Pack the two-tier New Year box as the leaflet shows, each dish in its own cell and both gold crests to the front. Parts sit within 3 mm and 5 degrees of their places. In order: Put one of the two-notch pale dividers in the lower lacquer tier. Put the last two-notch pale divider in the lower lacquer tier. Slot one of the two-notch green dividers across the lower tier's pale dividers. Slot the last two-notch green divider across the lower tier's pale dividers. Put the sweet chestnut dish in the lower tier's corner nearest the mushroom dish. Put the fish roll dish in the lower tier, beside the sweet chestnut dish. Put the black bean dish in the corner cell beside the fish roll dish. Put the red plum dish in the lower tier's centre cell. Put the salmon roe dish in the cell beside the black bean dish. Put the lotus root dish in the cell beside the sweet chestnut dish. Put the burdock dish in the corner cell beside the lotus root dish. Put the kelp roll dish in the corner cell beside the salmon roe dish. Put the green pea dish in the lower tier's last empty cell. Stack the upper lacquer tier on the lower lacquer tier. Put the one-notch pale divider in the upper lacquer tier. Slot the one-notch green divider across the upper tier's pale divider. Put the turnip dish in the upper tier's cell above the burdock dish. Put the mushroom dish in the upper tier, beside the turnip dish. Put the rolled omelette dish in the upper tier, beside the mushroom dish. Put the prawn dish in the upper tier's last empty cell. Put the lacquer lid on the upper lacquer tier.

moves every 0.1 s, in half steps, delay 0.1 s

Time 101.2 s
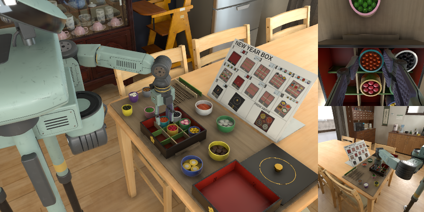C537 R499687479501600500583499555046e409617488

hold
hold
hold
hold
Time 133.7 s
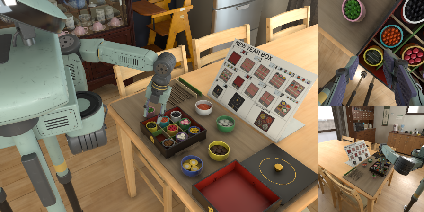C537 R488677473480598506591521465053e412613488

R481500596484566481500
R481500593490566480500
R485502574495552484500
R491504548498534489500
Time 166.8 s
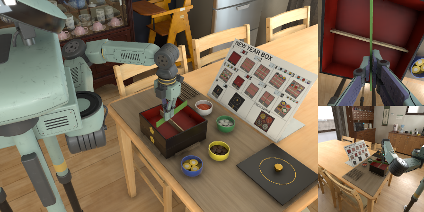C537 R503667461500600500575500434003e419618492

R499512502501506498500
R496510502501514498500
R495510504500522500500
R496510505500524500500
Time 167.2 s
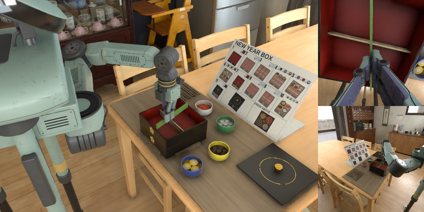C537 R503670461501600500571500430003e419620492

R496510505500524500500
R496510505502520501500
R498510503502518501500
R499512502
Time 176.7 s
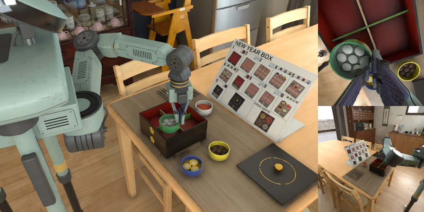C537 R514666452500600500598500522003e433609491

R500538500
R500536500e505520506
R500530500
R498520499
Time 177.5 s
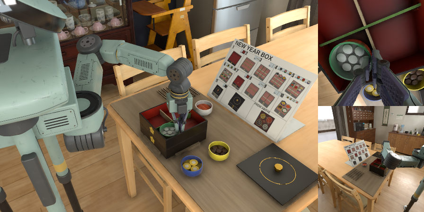C537 R514676452500600500598500521003e433615493

hold
R500500500500500500510
R500500500500500500506
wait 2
R500494500
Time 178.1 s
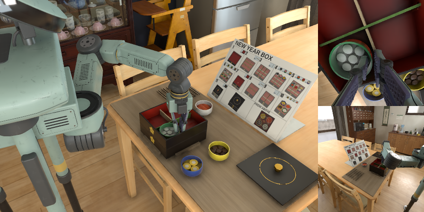C537 R514676452500600500598500521012e433615493

R500480500
R500462500500500500509
R504446498
R519450494500504500500
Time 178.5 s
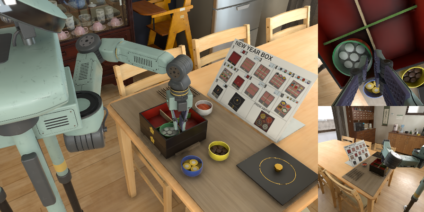C537 R514672452500600500598500521012e433613492

R542472487500512500500
R572492477500520500500
R598498466500524500500
R614500460500528500500e631504485
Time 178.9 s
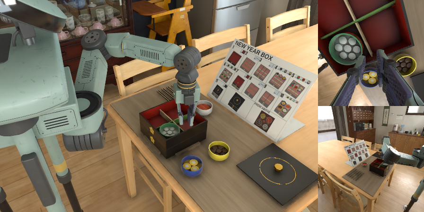C537 R522665449500600500599500513021e442609491

R623500459500532500500e635510476
R619502461501530498500e623510469
R609500464501528498500
R585502469501522498500
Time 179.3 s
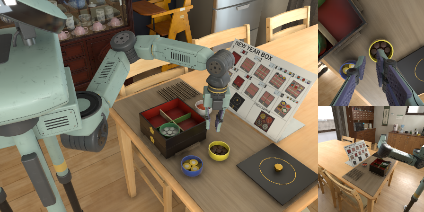C537 R547665441499600500600501492021e470610487

R554504481500514497500
R530508490500508497500
R511514498
R503514500
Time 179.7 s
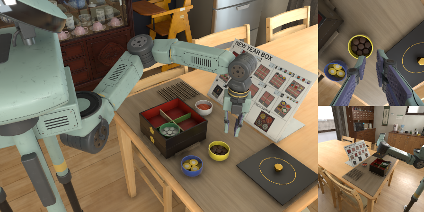C537 R560665436499600500598501480021e482611482

R499508502
hold
hold
hold
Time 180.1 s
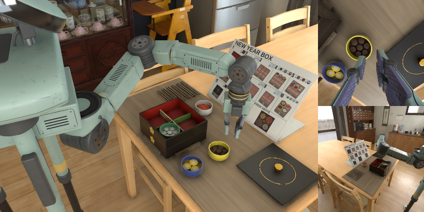C537 R560667436500600500598500480021e482612482

R500504500
R500512500
R501530498
R501548498
R501564498
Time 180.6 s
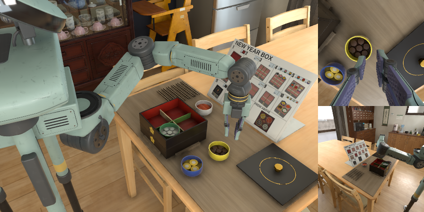C537 R560670436500600500598500480021e483613482

R501570498
R498568499
R498556499
R500536500
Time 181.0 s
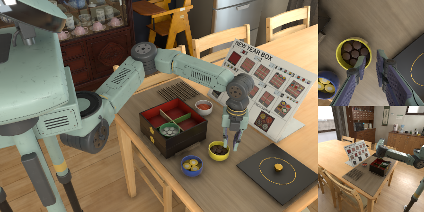C537 R560684436499600500598501480021e484620483

R500520500500500500479
R500508500
R500504500
hold
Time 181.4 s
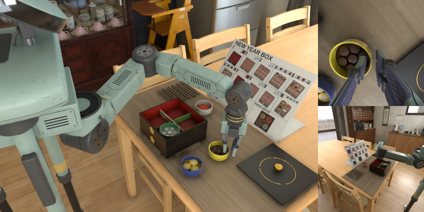C537 R560690436500600500598500480015e484622484

hold
hold
hold
hold
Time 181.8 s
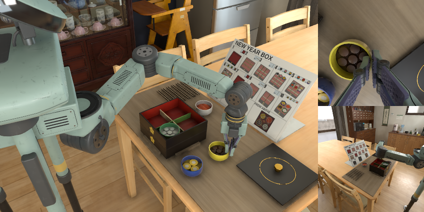C537 R560690436500600500598500480003e484622484

R500488500
R500472500
R500444500e498480496
R499416502
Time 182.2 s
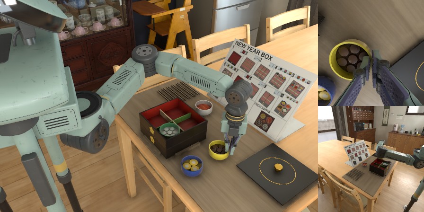C537 R560686436500600500598500480003e484620484

R488404506
R476402512
R451416526
R426440539
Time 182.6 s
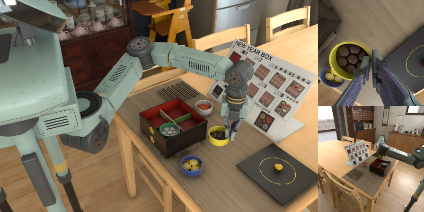C537 R558669437500600500598500480003e480613483

R403466553
R394488558e388508536
R390498560
R387502561
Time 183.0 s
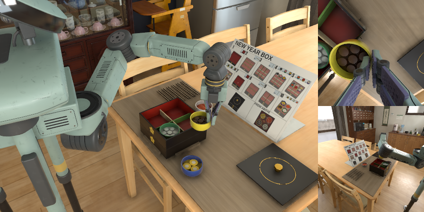C537 R539660447501600500598499480003e460610489

R385502561500502503500
R387500561
R397500555
R410502548e394512486
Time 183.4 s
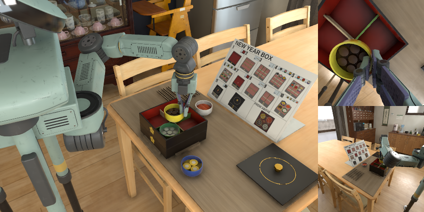C537 R516660460501600500598499479003e433614493

R437504535e421490479
R460504523e446486482
R482510511
R493516502
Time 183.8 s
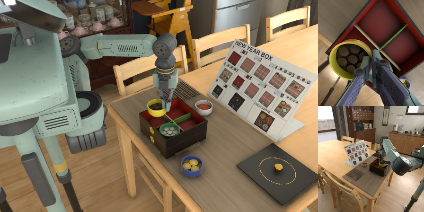C537 R501661468500600500598500479003e414614489

hold
hold
hold
R500502500
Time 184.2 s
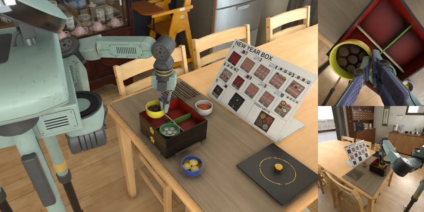C537 R501663468500600500598500479003e414615489

R500508500
R500518500
R500526500500498500500
R500534500
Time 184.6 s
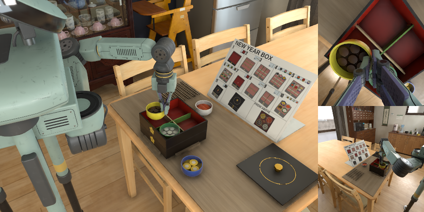C537 R501666468500600500598500479003e414616489

R498538499
R498538499
R500532500
R500522500
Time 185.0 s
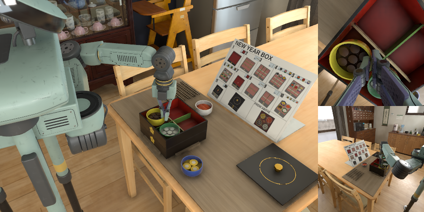C537 R501674468500600500598500480003e413619490

R500510500
hold
R500500500
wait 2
R500500500500500500510
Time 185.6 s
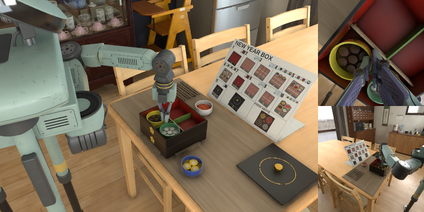C537 R501676468500600500598500480003e414620490

R500500500500500500506
hold
hold
R500494500
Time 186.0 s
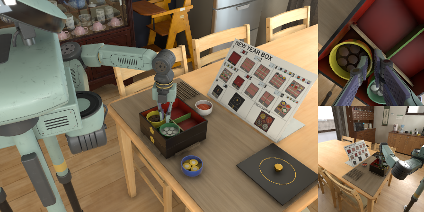C537 R501676468500600500598500480012e414620490

R500480500
R501462498500500500509
R501446496500502500500
R506450482500514500500
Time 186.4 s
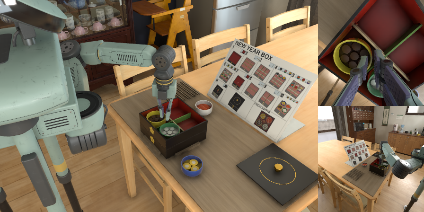C537 R501670467500600500598500480013e414618490

R514472461500532500500
R527492433500552500500
R536500407500572500500
R542500389500586500500e606510522
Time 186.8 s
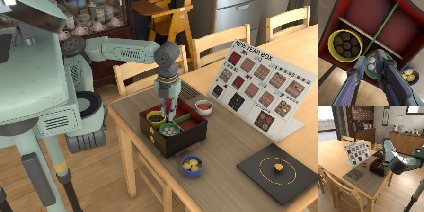C537 R505665457500600501589500454021e420615491

R544500381500592500500e625512516
R544502381497594500500
R545500379497594500500
R544500383498590499500
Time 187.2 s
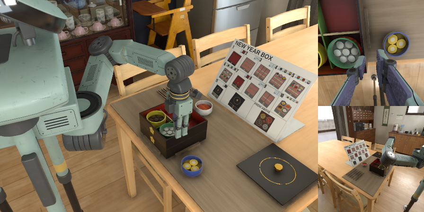C537 R514665432500600500539500408021e445616494

R538500399498578499500
R531500418498564499500
R520502450498540499500
R512508474498522499500
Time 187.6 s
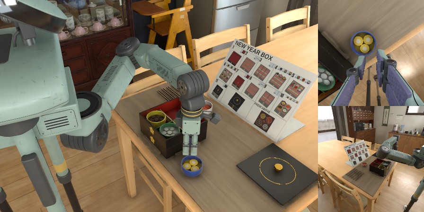C537 R521665412500600501488501401021e471616488

R504514491
R501514498
hold
hold
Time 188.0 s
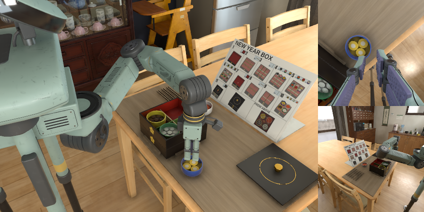C537 R522667410500600500482500402021e475618487

hold
R500506500
R500514500
R500530500
R500548503
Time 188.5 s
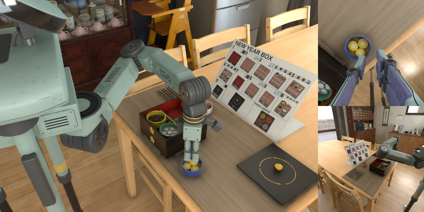C537 R522669410501600500482500402021e475618487

R499564502
R500568500e506540505
R500566500
R500558500
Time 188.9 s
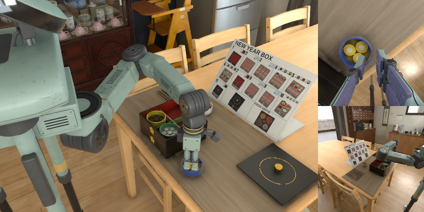C537 R522681411500600500482500402021e476624488

R500538500500500500500
R500520500500500500479
hold
R500502500
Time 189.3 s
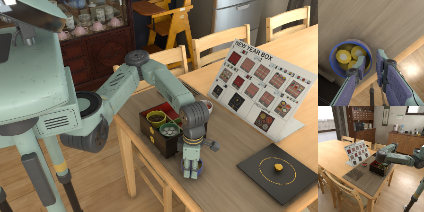C537 R522690411500600500482500402021e477629489

hold
hold
hold
hold
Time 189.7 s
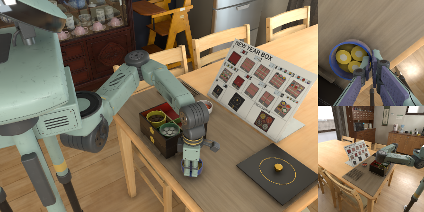C537 R522690411500600500482500402003e477629489

hold
R500490500
R500474500
R499446502
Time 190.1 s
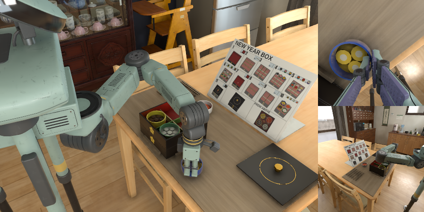C537 R522689410500600500482500402003e476629489

R499422502
R498406509
R496406522
R490418550
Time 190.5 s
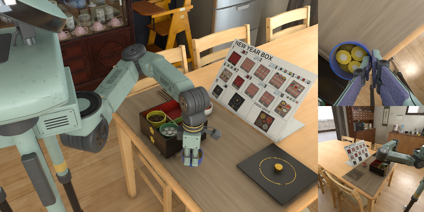C537 R522674411501600500482500402003e475621488

R486436576e421476519
R481460603e396484522
R478484613e384486518
R478498620e380492513
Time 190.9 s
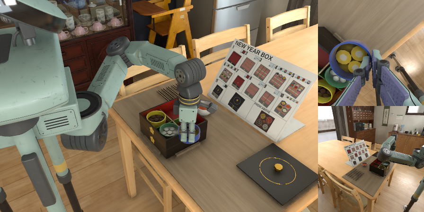C537 R519661426500600499482499402003e459617492

R475500621e394500506
R476500619e401490496
R478500620e412496494
R479498609e434508495
